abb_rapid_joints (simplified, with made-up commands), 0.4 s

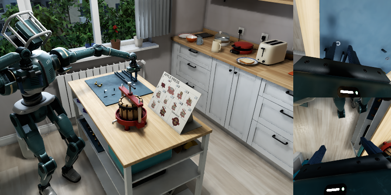R joints 127 48 -82 131 -47 99 -92, 248 -151 360, -1 0 -100, -1 100 0, 110. L joints 82 86 -105 46 -74 74 -67, 288 747 77, 0 0 -100, -42 -91 0, 36. Torso joints 379. Base. Camera 1524 -803 1000, -50 71 -49, 82 57 -1
T_ROB_R: MoveAbsJ [126.7,47.7,-82.0,131.1,-47.5,98.7,-92.1], v10, fine, tool0;
T_ROB_R: g_MoveTo 110.0;
T_ROB_L: MoveAbsJ [82.3,86.2,-104.7,45.5,-74.1,74.0,-67.5], v10, fine, tool0;
T_ROB_L: g_MoveTo 35.6;
Set_torso [378.7];
Set_base [0.0,0.0,0.0];

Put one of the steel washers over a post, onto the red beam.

T_ROB_R: MoveAbsJ [126.6,47.7,-82.1,131.2,-47.5,98.7,-92.0], v10, fine, tool0;
T_ROB_L: MoveAbsJ [74.9,79.0,-115.9,31.7,-55.2,67.2,-78.4], v150, fine, tool0;
Set_torso [379.6];
Set_base [0.1,-0.1,0.0];
